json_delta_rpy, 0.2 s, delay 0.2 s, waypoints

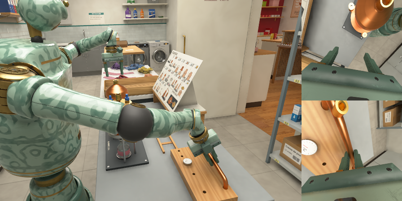R 669 -208 77, 45 -10 -89, 88 -8 46, 15. L 333 366 322, 2 -9 -100, -96 -29 0, 79. Base. Camera 311 -769 582, 19 91 -36, 98 -21 -3

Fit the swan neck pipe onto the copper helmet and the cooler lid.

{"right": {"position": {"x": -0.4, "y": 0.1, "z": 20.2}, "rotation": {"roll": 0.0, "pitch": -0.1, "yaw": 0.0}, "grip": 0.00}, "left": {"position": {"x": -0.5, "y": -0.1, "z": 0.3}, "rotation": {"roll": -0.2, "pitch": -0.2, "yaw": -0.3}}, "base": {"forward": -0.3, "left": 0.2, "turn_left": 0.0}}
